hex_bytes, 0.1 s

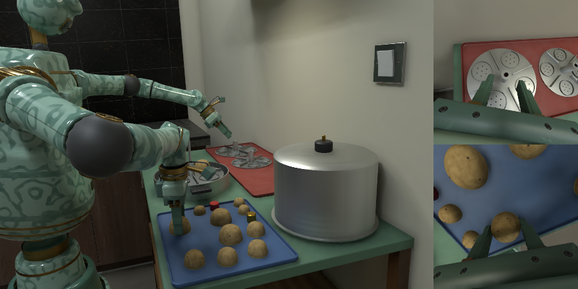R -115 377 741, 0 100 0, 1 0 -100, 52. L 34 314 1443, 64 77 -5, -8 0 -100, 44. Base. Camera 399, -2 24 97, 100 6 0

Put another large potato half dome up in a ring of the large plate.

7FA7EA7898008008009F48008008008008008009A2800800800
